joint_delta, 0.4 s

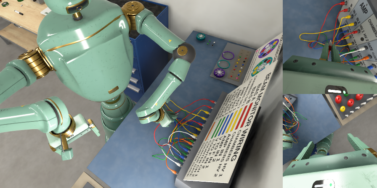R joints 120 48 -100 109 -109 115 -159, 419 -224 405, 0 0 -100, 0 -100 0, 110. L joints 87 13 -117 91 119 -130 34, 428 178 150, 7 67 -74, 99 -11 0, 11. Torso joints 430. Base. Camera 749 -115 993, -52 23 -82, 55 83 -11

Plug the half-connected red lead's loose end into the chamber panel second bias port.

L466560543571344489357489 B500500500
